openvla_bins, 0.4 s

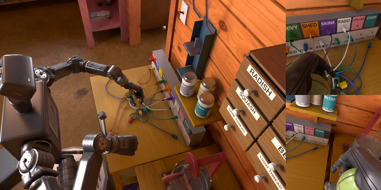R -61 200 953, -3 29 96, 100 -3 4, 12, tips 15 28 125, 15 65 125, 6 44 74, -10 41 66, -22 39 59. L -29 46 1314, 14 95 28, -97 20 -17, 12, tips 15 -27 124, 15 -66 125, 6 -43 74, -10 -40 66, -21 -40 59. Base. Camera 1125, 1 -62 -78

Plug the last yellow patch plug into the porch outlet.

128 128 128 128 128 128 32 128 128 128 128 128 128 128 128 128 128 128 128 128 128 128 128 135 137 128 125 124 0 129 119 126 129 134 126 128 128 127 128 128 127 128 128 128 128 128 128
